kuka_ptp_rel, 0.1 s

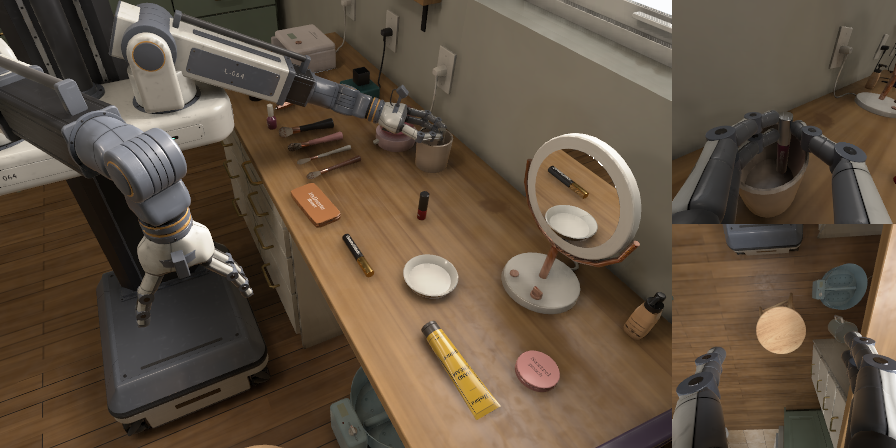R joints -26 97 213 0 -97 -64, 615 106 958, 0 0 -100, 0 100 0, 126, tips 0 -75 146, 12 74 147, -12 74 147. L joints 80 64 36 108 -30 -28, 278 757 867, 63 74 -24, 77 -64 0, 11, tips 0 16 145, 12 -13 146, -12 -12 146. Torso joints 614. Camera 1086 130 1510, -66 29 -69, 41 91 -2

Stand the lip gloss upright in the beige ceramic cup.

L: PTP_REL {A1 -0.07, A2 0.10, A3 1.3, A4 -1.01, A5 0.32, A6 1.07}
L: GRIP(0.0)
